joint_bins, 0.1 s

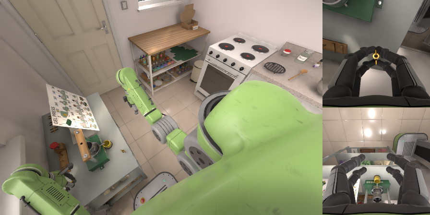R joints -2 3 61 53 109 160 -69, 545 -185 237, 0 0 -100, -100 1 0, 49, tips 18 -33 147, 18 33 147, -18 33 147, -18 -33 147. L joints 19 -16 38 90 120 147 114, 412 311 122, 0 1 -100, -98 -21 0, 0, tips 18 5 146, 18 -8 146, -18 -7 146, -18 7 146. Torso joints 767. Base. Camera 91 -44 845, 47 -36 -80, -61 -79 0

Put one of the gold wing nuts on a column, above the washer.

128 128 128 128 128 128 128 100 128 128 128 128 128 128 128 128 128 128 128 128 119 126 151 114 106 152 132 0 128 128 128 128 128 128 128 128 128 128 128 128 128 128 128 128
